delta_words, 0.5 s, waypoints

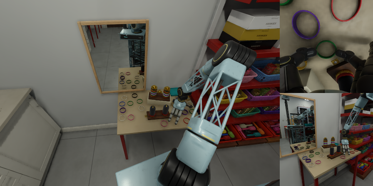R 346 942 678, -1 100 -2, -49 -2 -87, 49, tips 0 -38 163, 30 119 162, 0 34 163, -30 119 161. Base. Camera 956, 0 71 71, 100 0 0

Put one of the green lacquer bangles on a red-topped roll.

R left 1 up 36 close 17t500504497i500495504m500495497r500495504 B500500500
